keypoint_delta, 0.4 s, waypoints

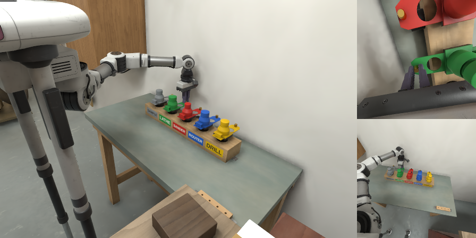R 58 529 1154, 0 100 0, -72 0 -69, 12. Base. Camera 640, 2 49 87, 100 -3 0

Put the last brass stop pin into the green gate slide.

R500500500509499509491500492 B500500500
